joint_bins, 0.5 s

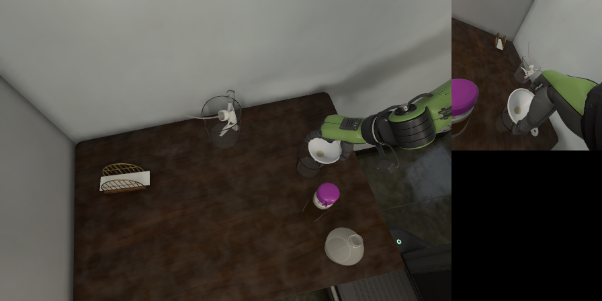R joints -26 45 118 -68 71, 359 -407 196, 5 -7 -100, 74 -67 8, 56, tips 15 -2 125, 15 95 126, 7 43 69, -10 41 62. Torso joints 868. Camera 644 -120 898, -5 -43 -90, -98 20 -5

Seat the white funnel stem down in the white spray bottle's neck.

147 84 195 57 41 110 128 128 128 128 128 128 128 128 128 128 128 128 128
